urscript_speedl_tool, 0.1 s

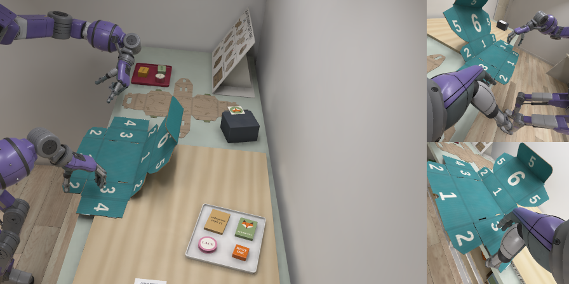R -296 968 1074, -2 100 -1, 85 2 52, 79, tips 15 0 124, 21 94 125, 4 94 125, -12 95 122. L -326 929 1572, -71 64 -30, -54 -22 81, 66, tips 15 8 124, 15 -102 125, 6 -43 75, -10 -40 67. Base. Camera 1038, 6 58 81, 99 -10 0

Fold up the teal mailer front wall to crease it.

speedl(in_tool([0.000, 0.000, 0.000, 0.00, 0.00, 0.00]), a=5) # right
rq_move(43) # right
set_thumb([0.000, 0.000, 0.000]) # right
set_index([0.000, 0.000, 0.000]) # right
set_middle([0.000, 0.000, 0.000]) # right
set_ring([0.000, 0.000, 0.000]) # right
speedl(in_tool([0.000, 0.000, 0.000, 0.00, 0.00, 0.00]), a=5) # left
rq_move(81) # left
set_thumb([0.000, 0.000, 0.000]) # left
set_index([0.000, 0.000, 0.000]) # left
set_middle([0.000, 0.000, 0.000]) # left
set_ring([0.000, 0.000, 0.000]) # left
set_base([-0.048, -0.038, 0.10])
